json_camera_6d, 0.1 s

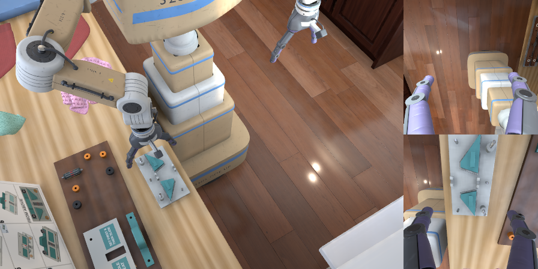R -151 57 1098, 2 48 88, -86 45 -23, 126, tips 0 -75 146, 0 73 147. L 272 -252 1077, 1 50 87, -87 43 -24, 126, tips 0 75 146, 0 -74 147. Base. Camera 1778, -1 -50 -86
{"right": {"position": [-0.151, 0.057, 1.098], "rotation": [0.502, 0.753, -0.425, -0.865, 0.448, -0.227], "gripper": 0.126, "thumb": [0.000, -0.075, 0.146], "index": [0.000, 0.073, 0.147]}, "left": {"position": [0.272, -0.252, 1.077], "rotation": [0.497, 0.749, -0.439, -0.868, 0.434, -0.242], "gripper": 0.126, "thumb": [0.000, 0.075, 0.146], "index": [0.000, -0.074, 0.147]}, "base": [0.000, 0.000, 0.000]}

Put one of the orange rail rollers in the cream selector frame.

{"right": {"position": [-0.152, 0.057, 1.099], "rotation": [0.502, 0.753, -0.425, -0.865, 0.448, -0.228], "gripper": 0.116, "thumb": [0.000, -0.062, 0.147], "index": [0.000, 0.061, 0.147]}, "left": {"position": [0.272, -0.252, 1.077], "rotation": [0.497, 0.749, -0.439, -0.868, 0.433, -0.243], "gripper": 0.126, "thumb": [0.000, 0.075, 0.146], "index": [0.000, -0.074, 0.147]}, "base": [0.000, 0.000, 0.000]}
